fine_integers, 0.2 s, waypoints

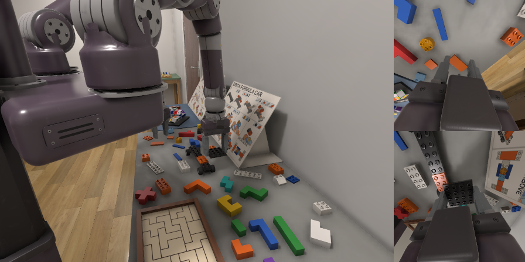R 445 -70 78, -1 -1 -100, 87 -49 0, 63. L 439 250 64, -1 -1 -100, -99 14 1, 45. Base. Camera -133 -529 447, 67 64 -37, 68 -73 -3
44459,-7025,7799,27049,15864,-213,6270,43925,25036,6360,20503,-23688,4,4468,0,0,0

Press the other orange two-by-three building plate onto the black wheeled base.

44218,-1757,7815,27052,15991,-34,5273,44508,30188,6243,21242,-23077,-103,4468,3,5,3
